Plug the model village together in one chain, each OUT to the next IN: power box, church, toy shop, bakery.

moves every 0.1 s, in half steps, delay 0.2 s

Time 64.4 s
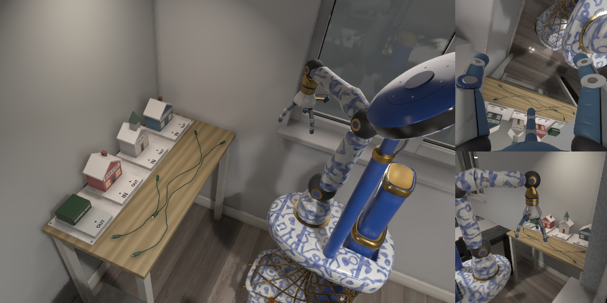C544 R597733544500600500454500411142t500418647i571541647m429541647e629674468

hold
B503501500
B511504500
B522507500
B531510500
B537512500
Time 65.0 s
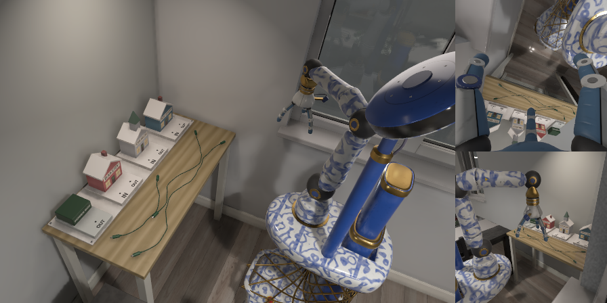C544 R593733544499600500454500411142t500418647i571541647m429541647e624674469

B540514499
B540514499
B535512500
B528509500
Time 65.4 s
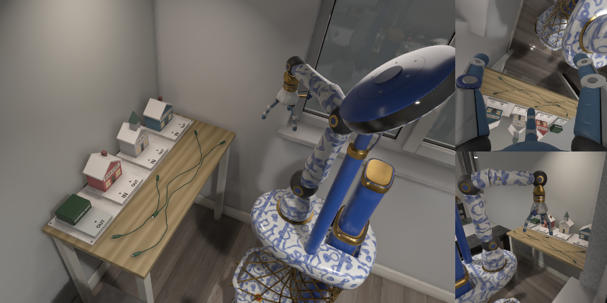C544 R573733548500600500454500411142t500418647i571541647m429541647e606674472

B519506500
B509503500
hold
hold
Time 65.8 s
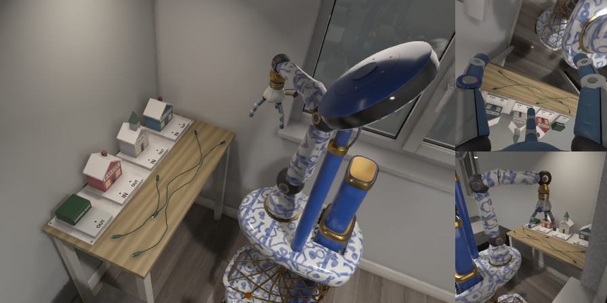C544 R565733549500600500454500411142t500418647i571541647m429541647e597674474

hold
hold
hold
hold
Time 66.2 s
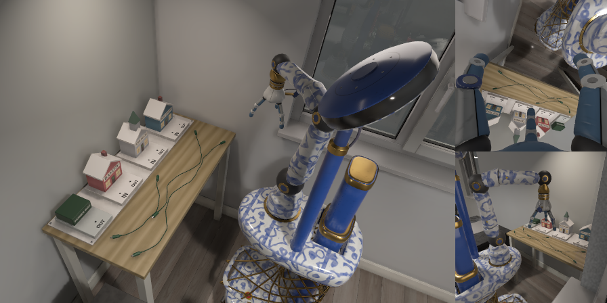C544 R566733549500600500454500411142t500418647i571541647m429541647e597674474

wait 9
R475506493502498499500t500505500i496498500m504498500
R447512488506494499500t500510500i491495500m509495500
R425518482510492498500t500511500i490494500m510494500
R410526478510492498500t500510500i491495500m509495500
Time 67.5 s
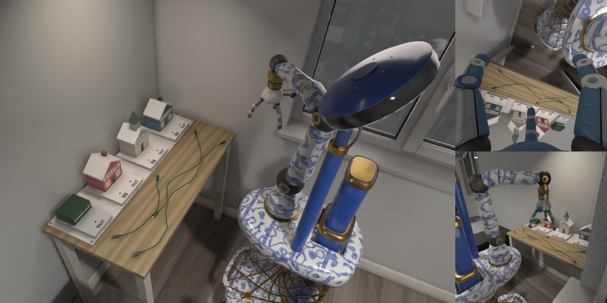C544 R561734548500600502455502410137t500423647i566538647m434538647e597674474

R405530476510490498500t500507500i491495500m509495500
R405534476511490500500t500506500i491495500m509495500
R406536475511490500500t500505500i491495500m509495500
R408538474511490500500t500506500i491495500m509495500
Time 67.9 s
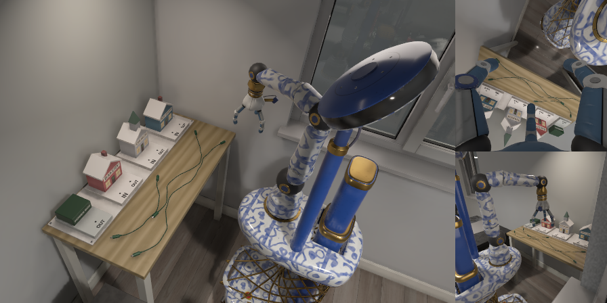C544 R541741543502599510462510408111t500435647i554532647m446532647e593674475

R408540474511490500500t500507500i491495500m509495500
R409542476509490500500t500508500i491494500m509494500
R409544476509490500500t500508500i490494498m510494498
R411546475511490500500t500508500i490494494m510494494
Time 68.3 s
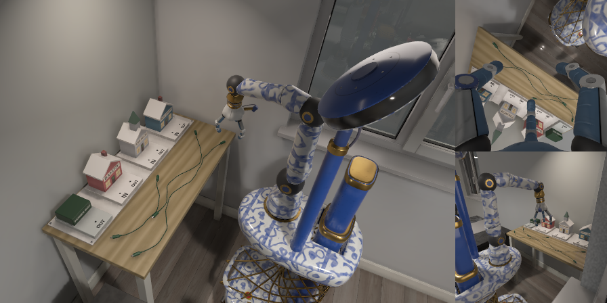C544 R521750537503598518469518407090t500443647i544525647m456525647e584673479

R413548475511490500500t500508500i490494490m510494490
R412550477511492500500t500508500i489494488m511494488
R412552479511492500500t500511493i490495491m510495491
R414552478511490500500t500512489i491495495m509495495
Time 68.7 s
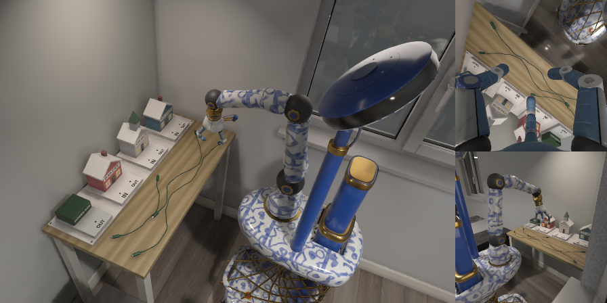C544 R502760532503597525476525406062t500453647i530517637m470517637e571675484

R416554477511490500500t500512487i493496498m507496498
R416556477511490500500t500511492
R417558479513490499500t500508496i497498500m503498500
R418560481513488499500t500507498
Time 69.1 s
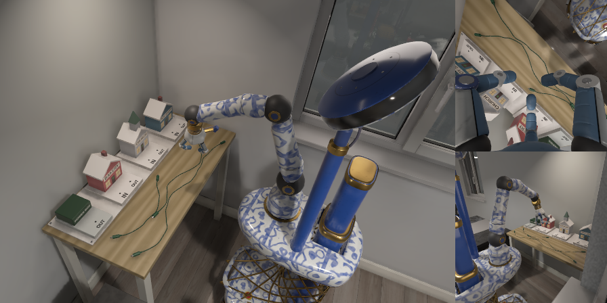C544 R481774526502594534484533407036t500470634i521512632m479512632e554680486

R420562482511488500500t500498501
R421562484511490500500t500502498i495497497m505497497
R424564485513490499500t500503500i501500500m499500500
R425570487513488499500t500504499i498499499m502499499
